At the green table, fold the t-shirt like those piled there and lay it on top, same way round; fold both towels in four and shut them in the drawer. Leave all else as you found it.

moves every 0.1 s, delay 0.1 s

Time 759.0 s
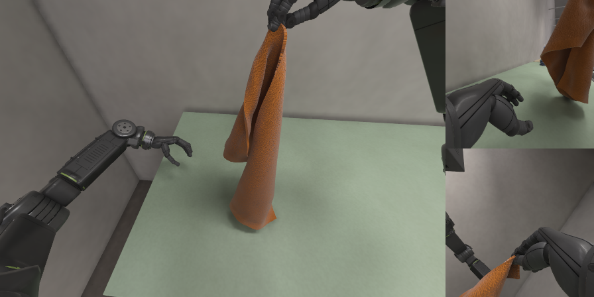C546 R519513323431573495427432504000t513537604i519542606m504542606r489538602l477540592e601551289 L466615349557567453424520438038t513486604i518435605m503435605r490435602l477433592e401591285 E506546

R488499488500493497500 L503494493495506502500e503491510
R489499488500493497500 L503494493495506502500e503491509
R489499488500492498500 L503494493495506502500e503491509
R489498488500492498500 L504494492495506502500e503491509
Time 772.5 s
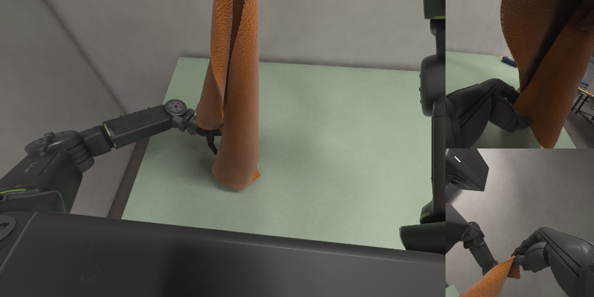C560 R504508312446581476422441479000t513537604i519542606m504542606r489538602l477540592e587541301 L503617313539537416408514463026t513480605i518442606m503441606r490441602l477440592e410588295 E506560

hold
hold
hold
hold
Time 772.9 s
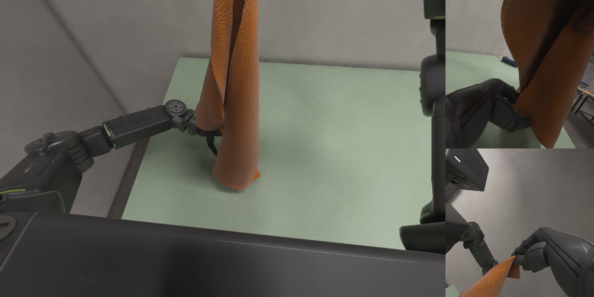C560 R504508312446581476422441479000t513537604i519542606m504542606r489538602l477540592e587541301 L503616313539537416408514463026t513480605i518442606m503441606r490441602l477440592e410588295 E506560

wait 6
L501499498t500497500i500503500m500502500r500501500l500502500
L502498498t500494500i500506500m500506500r500505500l500505500
Lt500494500
L502498498t500494500i500506500m500506500r500505500l500505500
Lt500495500i500506500m500506500r500505500l500505500
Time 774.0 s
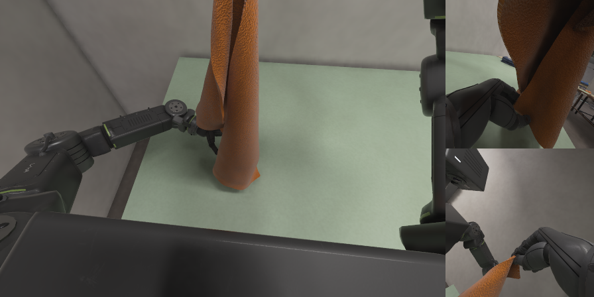C560 R504508312446581476422441479000t513537604i519542606m504542606r489538602l477540592e587541301 L503616313539537416408514463017t513475605i518446606m503446606r490445602l477443592e410588295 E506560

Lt500495500i500506500m500506500r500505500l500505500
Lt500495500i500506500m500506500r500505500l500505500
Lt500495500i500507500m500506500r500505500l500505500
Lt499494499i500507499m500506499r500505500l500505500
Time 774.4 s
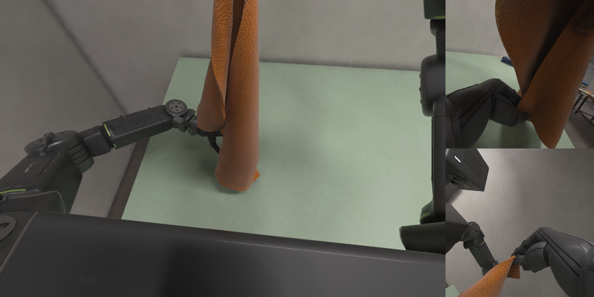C560 R504508312446581476422441479000t513537604i519542606m504542606r489538602l477540592e587541301 L503616313539537416408514463004t513470605i518453606m503453606r490451602l477449592e410588295 E506560

Lt500493499i500508498m500507499r500505500l500505500
Lt500495499m500508499r500505500l500506500
Lt501481493i499511496m501507497r500507500l500506500
Lt503465483i497518491m502511493
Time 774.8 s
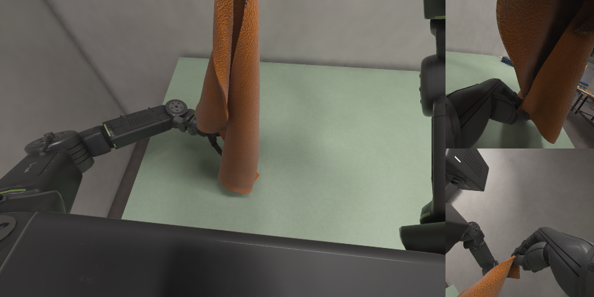C560 R504508312446581476422441479000t513537604i519542606m504542606r489538602l477540592e587541301 L503616313539537416408514463002t513471606i518456606m502456607r489457602l476456592e410588295 E506560

Lt506455473i496524487m502514491
hold
Lt505458474
hold
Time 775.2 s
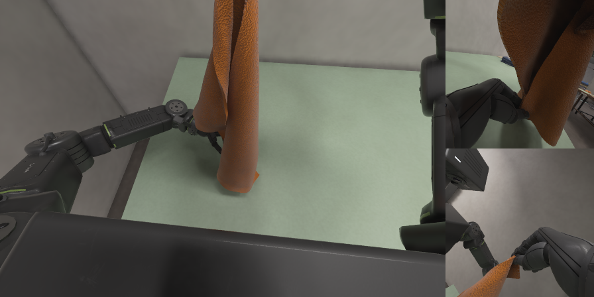C560 R504508312446581476422441479000t513537604i519542606m504542606r489538602l477540592e587541301 L503616313539537416408514463000t514468606i518456606m504456607r489462602l477460592e410588295 E506560

hold
hold
L496498503
L492497507
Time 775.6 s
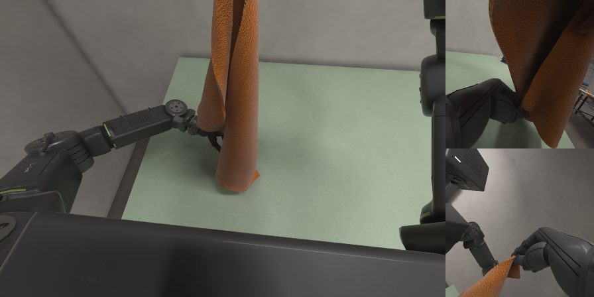C560 R504508312446581476422441479000t513537604i519542606m504542606r489538602l477540592e587541301 L503616313539537416408514463000t514468605i518457606m504456607r489462602l477460592e410588295 E506560

L489496510
L487496511
L486496511
L486495511
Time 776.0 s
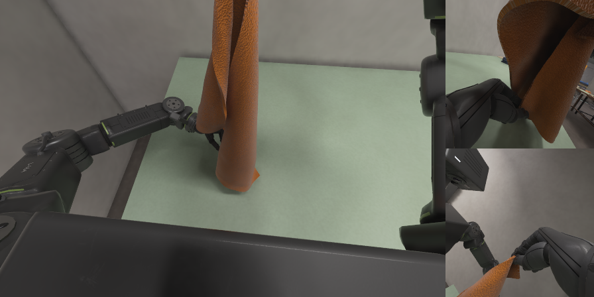C560 R504508312446581476422441479000t513537604i519542606m504542606r489538602l477540592e587541301 L500615315539537416408514463000t514468605i518457606m504456607r489462602l477460592e409587295 E506560

L485495511
L485495510
L484494509502496500500
L483494508504493501500e484490494
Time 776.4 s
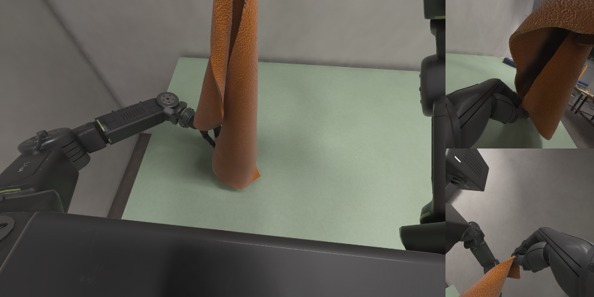C560 R504508311446581476422441479000t513537604i519542606m504542606r489538602l477540592e587541301 L496614319539537416408514463000t514468605i518457606m504456607r489462602l477460592e408586295 E506560

L482493507506490501500
L481493507507488501500
L481493506507488501500
L481493506506487501500
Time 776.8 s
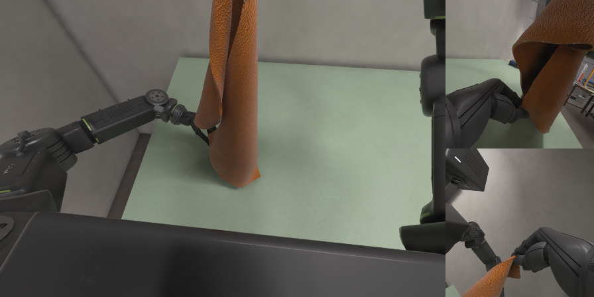C560 R504508311446581476422441479000t513537604i519542606m504542606r489538602l477540592e587541301 L490612322546542422412515456000t514468605i518456606m504457607r489462602l477460592e402583292 E506560

L481492505506488501500
L480492505506487501500
L480491505507487501500
L481492504507488501500
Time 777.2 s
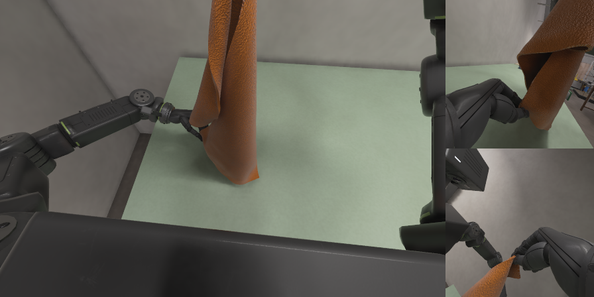C560 R504508312446581476422441479000t513537604i519542606m504542606r489538602l477540592e587541301 L485610324556547432418518445000t515467605i518456606m504457606r489462602l477460592e395579287 E506560

L486494503
L492496501503495500500
L497498500501498500500
hold
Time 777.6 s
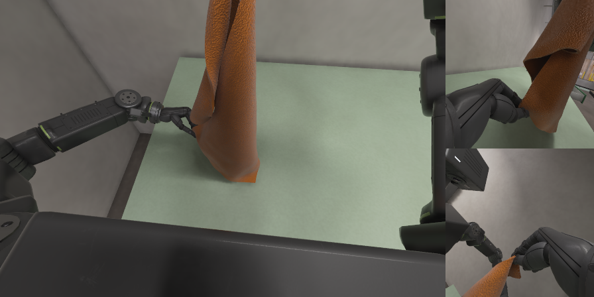C560 R504508312446581476422441479000t513537604i519542606m504542606r489538602l477540592e587541302 L480608326562552441424521438000t515467605i518456606m504457606r489462602l477460592e390577282 E506560

hold
hold
hold
hold
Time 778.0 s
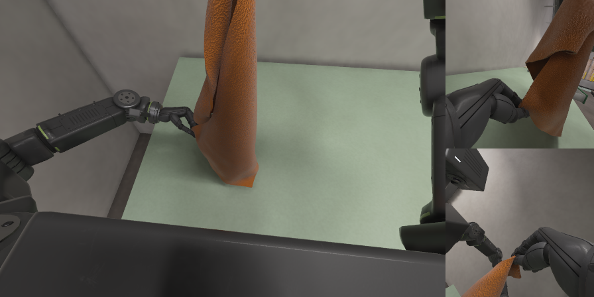C560 R504508312446581476422441479000t513537604i519542606m504542606r489538602l477540592e587541301 L480608326563552442425521437000t515467605i518456606m504457606r489462602l477460592e389576281 E506560

hold
hold
hold
hold
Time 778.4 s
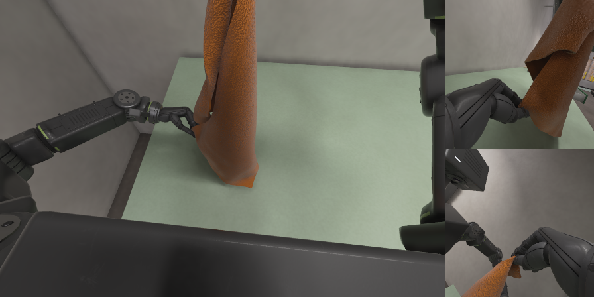C560 R504508312446581476422441479000t513537604i519542606m504542606r489538602l477540592e587541301 L480608326563552442425521437000t515467605i518456606m504457606r489462602l477460592e390576281 E506560

hold
hold
hold
hold
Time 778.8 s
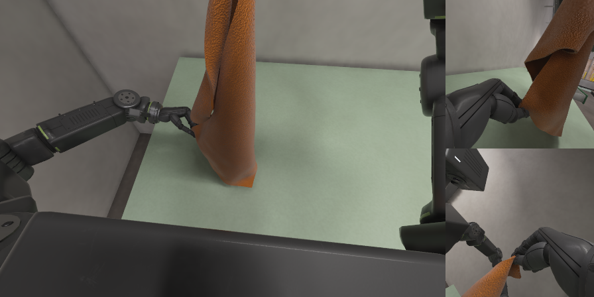C560 R504508312446581476422441479000t513537604i519542606m504542606r489538602l477540592e587541301 L480608326563552442425521437000t515467605i518456606m504457606r489462602l477460592e390576281 E506560

hold
hold
hold
hold
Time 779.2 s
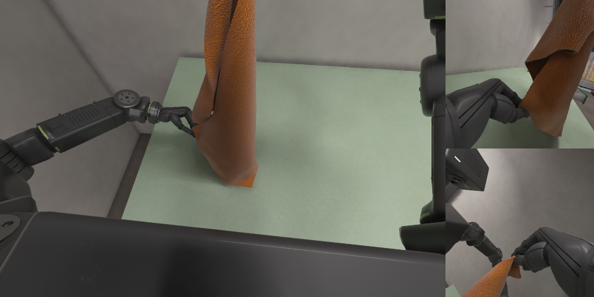C560 R504508312446581476422441479000t513537604i519542606m504542606r489538602l477540592e587541301 L480608326563552442425521437000t515467605i518456606m504457606r489462602l477460592e390576281 E506560

hold
hold
hold
hold
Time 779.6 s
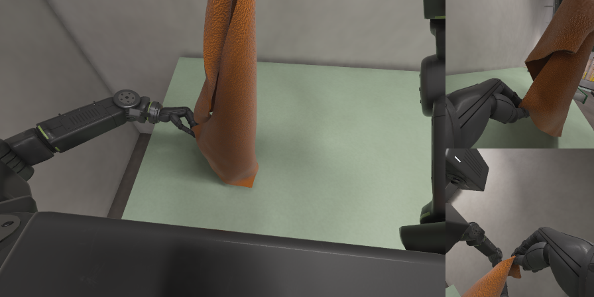C560 R504508312446581476422441479000t513537604i519542606m504542606r489538602l477540592e587541301 L480608326563552442425521437000t515467605i518456606m504457606r489462602l477460592e390576281 E506560

hold
hold
hold
hold
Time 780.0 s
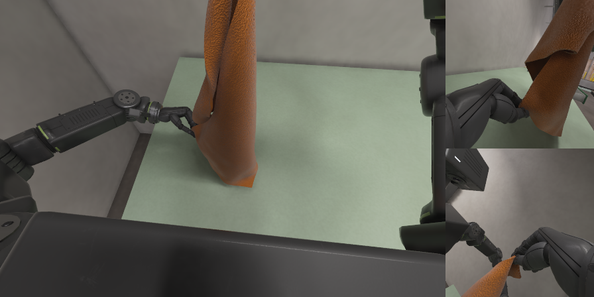C560 R504508312446581476422441479000t513537604i519542606m504542606r489538602l477540592e587541301 L480608326563552442425521437000t515467605i518456606m504457606r489462602l477460592e390576281 E506560

hold
hold
hold
hold
R504500501500504501500 L496495501502497501500
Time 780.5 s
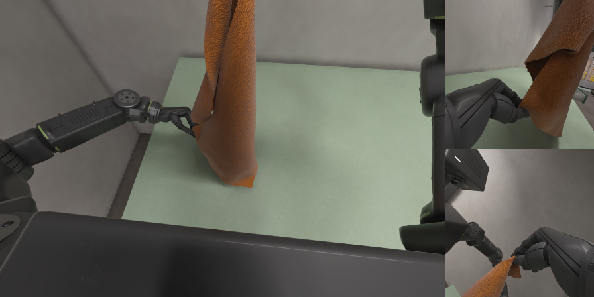C560 R504508312446581476422441479000t513537604i519542606m504542606r489538602l477540592e587541301 L480608326563552442425521437000t515467605i518456606m504457606r489462602l477460592e390576281 E506560

R508500504500508503500 L492492502504494502500
R511500507500511503500 L489489504506491503500
R513500507500512504500 L488487504506491504500
R514500508499513504500 L488486505506490504500
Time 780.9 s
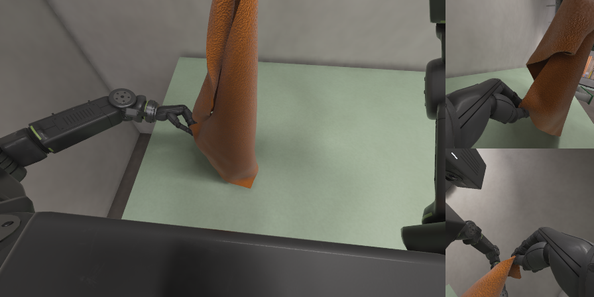C560 R505509313443580480422440485000t513537604i519542606m504542606r489538602l477540592e590542300 L478607327565554446428522435000t515467605i518456606m504457606r489462602l477460592e387574279 E506560

R514500508499513504500 L488486505506490504500
R514501508499513504500 L488486506507490504500
R514501508500513504500 L488486505507490504500
R514501508500513504500 L489486506507490504500
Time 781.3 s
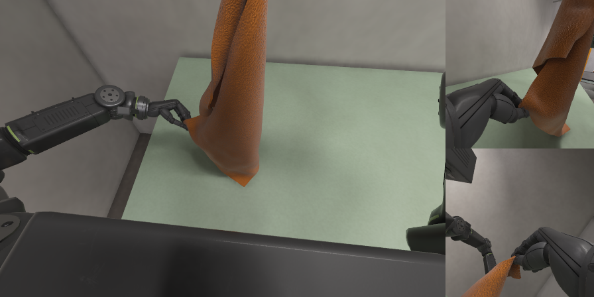C560 R509509316437577488423436496000t513537604i519543606m504542606r489538602l477540592e596544297 L474603329567561457434523429000t515467605i518457606m504457606r489462602l477460592e383569275 E506560

R514501508499513503500 L489486506506491503500
R515501508499513503500e520502484 L490486506506491503500
R515502508499514503500 L490485506506490503500
R515502509499514504500 L490485505506490504500
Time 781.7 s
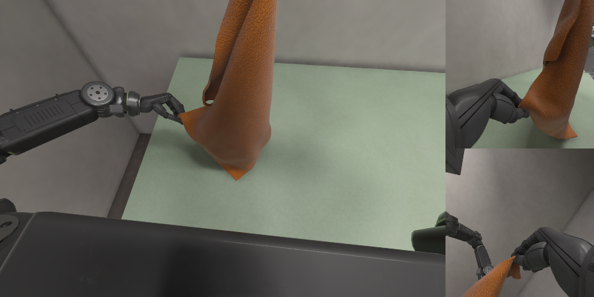C560 R513509320433574496426434507000t513537604i519543606m504542606r489538602l477540592e602546293 L470599332568566469441526424000t515467605i518457606m504457606r489462602l477460592e380565272 E506560

R515502508500514504500 L491485505507490504500
R516502508500513504500 L491485506507490504500
R516502508500513504500 L492484506507490504500
R516502508500514503500 L492484506507490504500
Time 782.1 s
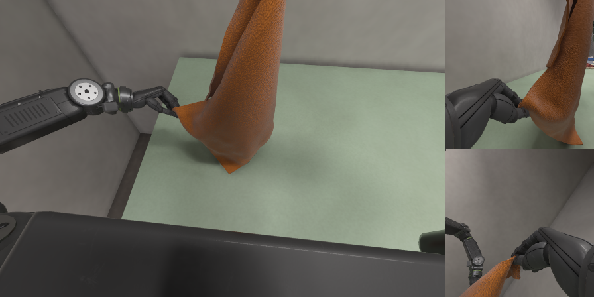C560 R518510323430572506430431519000t513538604i519543606m504542606r489538602l477540592e608546287 L467595335568571481448529420000t515467605i518457606m504457606r489462602l477460592e378560268 E506560

R516503508500515503500 L492483506507490504500
R517504508500515503500 L492483506507490504500
R518506509500515503500 L492482506507490504500
R518507509500515503500 L492482507507490504500
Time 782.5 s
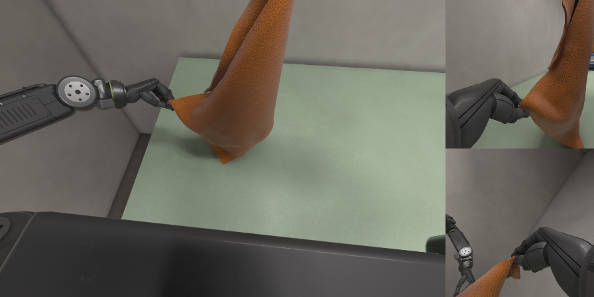C560 R522511327430569517437428529000t514538604i519543606m504542606r489538602l477540592e613547282 L464590337566575494455532416000t515467605i518457606m504457606r489462602l477460592e376556265 E506560

R519509509500516502500 L492482507507490504500
R519510509500516502500 L492482508507489504500
R519511509500516502500 L492481508507489504500
R519511509500515503500 L493481508507489504500
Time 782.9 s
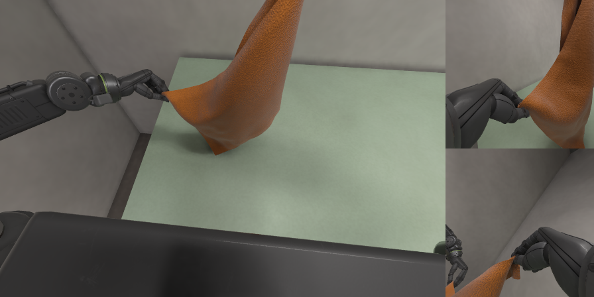C560 R528514330431567528444427539000t514538604i519543606m504542606r489538602l477540592e618548275 L461585340562578506463537415000t515467605i518457606m504457606r489462602l477460592e375553263 E506560

R519512509500515503500 L494481508507490504500
R519513509500515503500 L494482508507489505500
R519514509500516502500 L495482507507489505500
R518514508500516502500 L495481507507489505500
